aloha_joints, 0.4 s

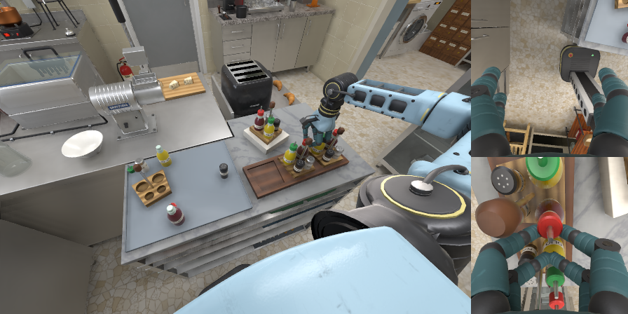R joints 65 97 -78 99 -89 77 -165, 366 -524 127, 0 0 -100, 98 -22 0, 16, tips 19 -16 129, 19 17 130, -19 5 126, -19 -5 126. L joints 10 120 7 116 -56 92 -64, 355 360 356, 0 0 -100, 0 -100 0, 112, tips 19 66 131, 19 -66 131, -19 -66 131, -19 66 131. Torso joints 800. Base. Head -30 52. Camera 115 -36 613, 53 -31 -79, -50 -87 0
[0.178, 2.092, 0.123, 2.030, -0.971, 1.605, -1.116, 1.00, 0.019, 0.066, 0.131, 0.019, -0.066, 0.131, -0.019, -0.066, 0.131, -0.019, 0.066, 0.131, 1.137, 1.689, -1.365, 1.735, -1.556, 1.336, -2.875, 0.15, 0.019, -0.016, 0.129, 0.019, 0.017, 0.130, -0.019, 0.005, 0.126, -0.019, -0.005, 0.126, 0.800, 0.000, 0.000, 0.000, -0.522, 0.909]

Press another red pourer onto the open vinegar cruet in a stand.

[0.181, 2.091, 0.122, 2.028, -0.970, 1.608, -1.118, 1.00, 0.019, 0.066, 0.131, 0.019, -0.066, 0.131, -0.019, -0.066, 0.131, -0.019, 0.066, 0.131, 1.133, 1.688, -1.363, 1.740, -1.561, 1.338, -2.869, 0.00, 0.019, 0.021, 0.105, 0.019, -0.034, 0.086, -0.019, -0.033, 0.088, -0.019, 0.033, 0.088, 0.799, 0.000, 0.000, 0.000, -0.521, 0.908]
